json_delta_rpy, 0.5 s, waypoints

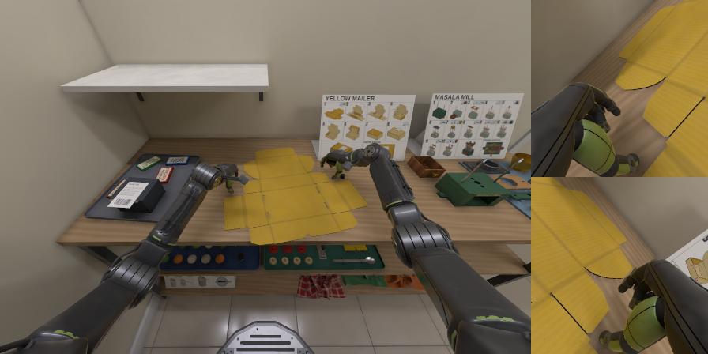R 696 -277 27, 18 11 -98, 84 50 21, 40, tips 15 10 124, 15 85 126, 6 44 75, -10 40 66, -21 39 59. L 616 129 27, 20 -4 -98, -97 15 -21, 39, tips 15 -10 124, 15 -84 125, 6 -43 74, -9 -40 66, -21 -39 59. Base. Head 0 43. Camera 107 -1 542, 73 0 -68, 0 -100 0

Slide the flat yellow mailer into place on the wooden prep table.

{"right": {"position": {"x": -4.0, "y": 2.0, "z": -4.0}, "rotation": {"roll": -0.2, "pitch": 0.0, "yaw": -0.2}, "thumb": {"thumb_x": 0.0, "thumb_y": -0.4, "thumb_z": 0.0}, "index": {"index_x": 0.0, "index_y": 0.2, "index_z": 0.0}, "middle": {"middle_x": 0.0, "middle_y": 0.0, "middle_z": 0.1}, "ring": {"ring_x": 0.0, "ring_y": 0.0, "ring_z": 0.2}, "little": {"little_x": -0.4, "little_y": 0.0, "little_z": 0.5}}, "left": {"position": {"x": -2.0, "y": 2.0, "z": -4.0}, "rotation": {"roll": -0.4, "pitch": -0.2, "yaw": -0.1}, "thumb": {"thumb_x": -0.2, "thumb_y": 0.2, "thumb_z": 0.0}, "index": {"index_x": 0.7, "index_y": -0.4, "index_z": 0.1}, "middle": {"middle_x": 0.0, "middle_y": -0.3, "middle_z": 0.2}, "ring": {"ring_x": -0.1, "ring_y": 0.6, "ring_z": -0.5}, "little": {"little_x": 0.0, "little_y": -0.2, "little_z": 0.6}}, "base": {"forward": 0.1, "left": 0.2, "turn_left": 0.0}}
